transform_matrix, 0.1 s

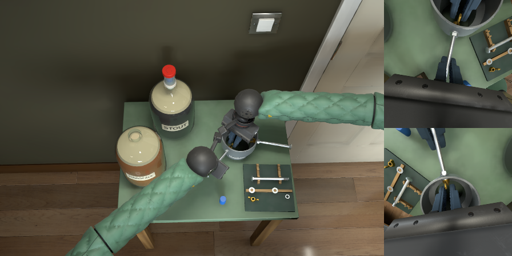R 803 131 100, -13 16 -98, 77 64 0, 10. L 740 205 87, 26 -31 -91, -77 -64 0, 8. Base. Camera 299 372 1297, 44 -8 -90, -19 -98 0
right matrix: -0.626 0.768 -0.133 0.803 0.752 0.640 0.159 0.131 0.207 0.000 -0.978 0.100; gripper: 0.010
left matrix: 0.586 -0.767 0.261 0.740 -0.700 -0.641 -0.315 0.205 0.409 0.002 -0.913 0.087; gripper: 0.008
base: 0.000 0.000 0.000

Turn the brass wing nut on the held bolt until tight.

right matrix: -0.626 0.769 -0.134 0.810 0.752 0.640 0.161 0.137 0.209 0.000 -0.978 0.103
left matrix: 0.586 -0.767 0.261 0.740 -0.700 -0.641 -0.315 0.205 0.409 0.002 -0.912 0.087; gripper: 0.000
